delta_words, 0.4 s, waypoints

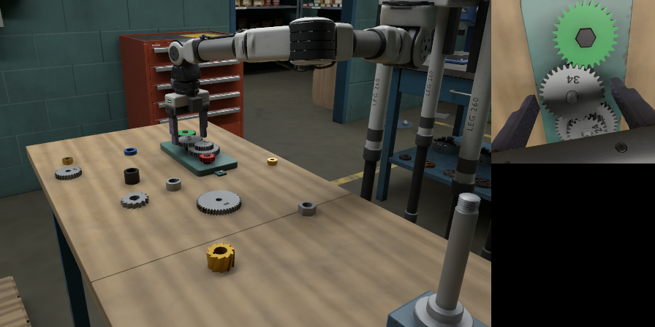R -152 358 1080, 0 100 0, 74 0 68, 82. Base. Camera 416, 0 38 93, 100 0 0

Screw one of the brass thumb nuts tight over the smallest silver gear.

R right 43 up 39 near 12 ccw 18 close 39
